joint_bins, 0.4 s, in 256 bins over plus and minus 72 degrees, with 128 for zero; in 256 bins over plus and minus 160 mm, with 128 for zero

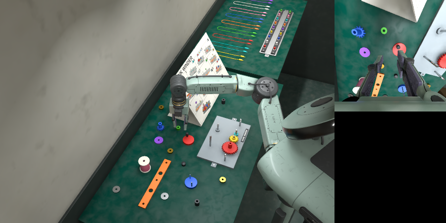R joints 42 107 -85 95 108 -93 -80, 738 69 117, -1 0 -100, -71 -70 0, 36. Torso joints 602. Base. Camera -140 713 1361, 57 -38 -73, -60 -80 -6

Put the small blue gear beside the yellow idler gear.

102 122 119 85 120 125 99 77 128 128 128 128
